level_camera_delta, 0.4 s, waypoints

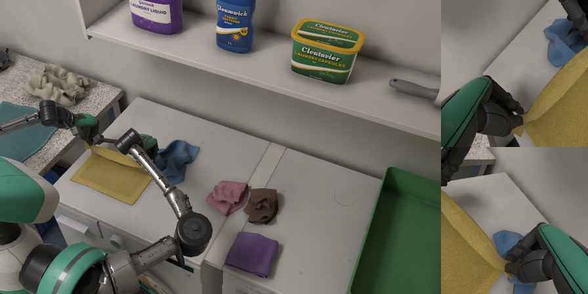R -258 1118 1006, 0 100 0, 15 0 99, 0, tips 15 37 125, 21 52 126, 3 50 126, -13 47 122, -28 49 109. L -437 1118 1091, 1 100 1, -65 1 -76, 0, tips 14 -38 125, 22 -52 126, 1 -50 126, -13 -47 121, -27 -49 109. Base. Camera 2066, 0 72 69, 100 0 0

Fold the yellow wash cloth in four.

R489530477500505500500t506543476i497476488m501489494r500501500l500500500 L487530477500498500500t506458478i496526487m504513493r500500500l500500500 B500500500
